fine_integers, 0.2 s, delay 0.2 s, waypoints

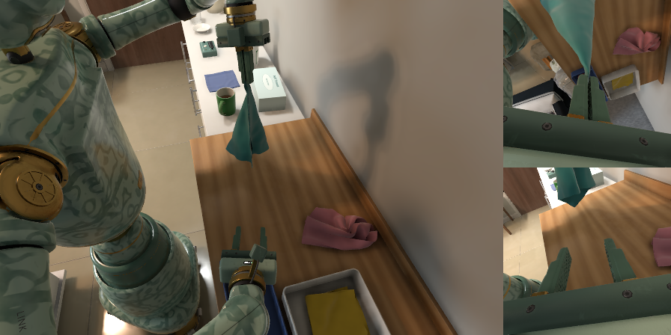R 423 -247 165, 22 92 -33, 97 -24 -1, 45. L 476 42 385, 3 -33 -94, 83 -52 21, 2. Base. Camera 371 -551 767, 12 63 -77, 98 -20 -1
42306,-24696,16471,-16536,-12907,-11735,4526,47599,4186,38460,24933,13296,-1919,188,0,0,0

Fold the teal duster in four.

42333,-24721,16508,-16536,-12904,-11737,4526,46676,4484,39042,24215,14111,-2554,0,26,-17,0
